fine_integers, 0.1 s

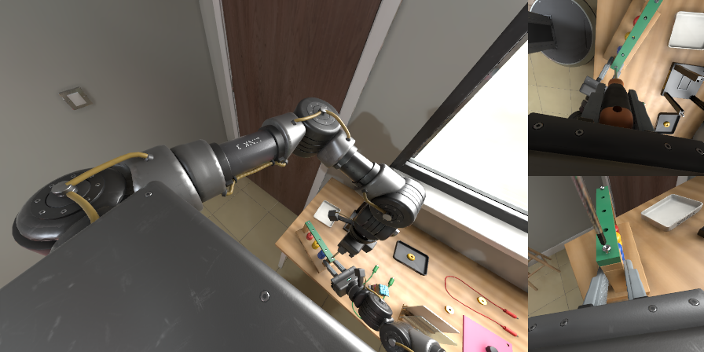R 413 -73 74, 43 77 -47, 87 -49 0, 24. L 414 -69 270, 0 0 -100, 98 -20 0, 32. Base. Camera 111 44 872, 50 36 -78, 59 -81 0
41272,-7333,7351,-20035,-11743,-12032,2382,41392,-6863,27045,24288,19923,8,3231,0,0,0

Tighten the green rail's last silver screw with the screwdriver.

41271,-7308,7345,-20039,-11749,-12035,1783,41297,-6918,27140,18307,25513,9,0,4,0,1
